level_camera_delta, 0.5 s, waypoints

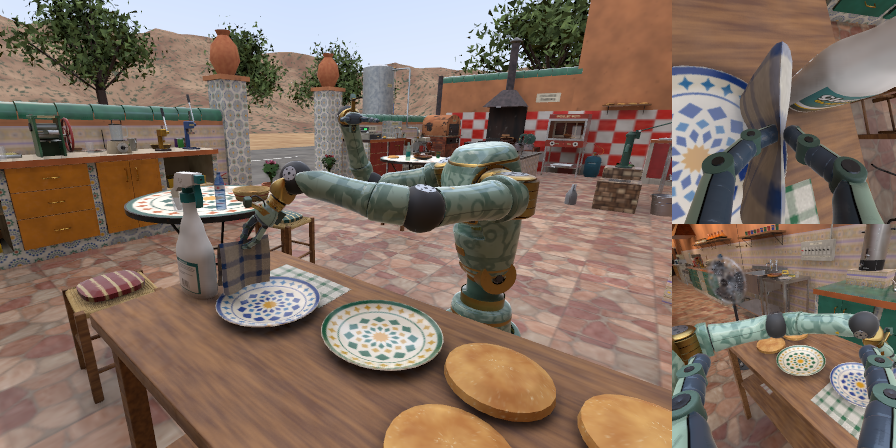R 64 -5 990, 16 7 -98, -99 -2 -16, 83, tips 0 -50 96, 0 49 97. L -189 239 674, -63 76 -12, -54 -32 78, 0, tips 0 5 97, 0 -6 97. Camera 1167, 0 28 96, 100 0 0

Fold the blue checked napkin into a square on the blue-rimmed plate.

L487500520502503501499t500486492i500521488
